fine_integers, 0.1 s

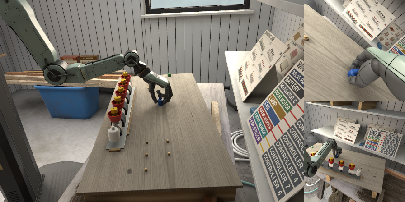R 661 -72 747, 0 0 -100, 97 -24 0, 24, tips 20 34 149, 30 77 150, 8 76 150, -14 49 80. Base. Camera 396 -1098 1264, 19 88 -44, 97 -24 -7
66110,-7234,74726,-24725,-19304,14,2387,1980,3350,14893,3044,7667,15007,809,7628,14996,-1360,4854,8000,0,0,0

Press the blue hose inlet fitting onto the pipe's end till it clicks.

66113,-7238,74741,-24729,-19306,10,813,1930,3596,14844,3037,7289,14994,808,7253,14980,-1359,4810,7990,-4,0,-1
